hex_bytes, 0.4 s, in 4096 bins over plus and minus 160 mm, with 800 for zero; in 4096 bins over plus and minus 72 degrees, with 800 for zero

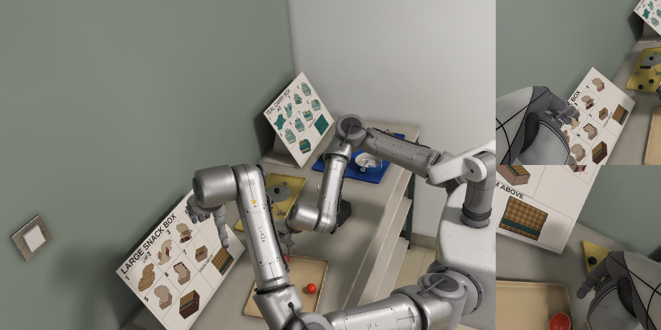R -53 1125 1111, 0 100 0, -59 0 81, 34, tips 13 16 134, 16 86 135, 7 47 80, -11 43 71. L -196 744 829, 0 100 1, 53 0 -85, 104, tips 9 10 133, 25 -112 135, 6 -113 135, -11 -113 131. Base. Camera 1995, -9 56 82, 99 15 0

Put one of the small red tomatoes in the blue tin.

7F67F888C800800800B7A80783F8018007CB800800800800800800800800800800800800800000800800800800800800800800800800800800800800800
